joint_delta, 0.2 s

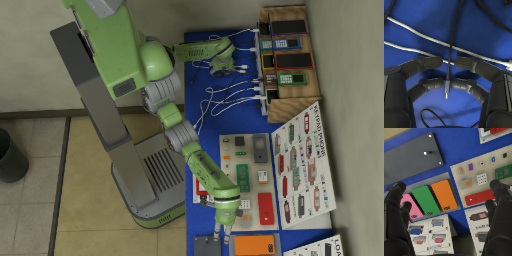R joints 88 -19 80 54 65 -153 -68, 98 -601 1006, 0 0 -100, 70 71 0, 126, tips 18 -74 147, 18 74 147, -18 74 147, -18 -74 147. L joints -25 -5 31 66 130 114 -35, 464 77 801, 8 20 -98, 93 -37 0, 15, tips 19 15 131, 18 -15 131, -18 -14 129, -18 14 129. Torso joints 785. Base. Camera -124 -968 2527, 17 44 -88, 88 -47 -6

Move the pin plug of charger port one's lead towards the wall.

R499500500500500500501500i500500500m500500500r500500500 L500501498499501498501490t500495500i500505500m500504501r500497501 B500500500
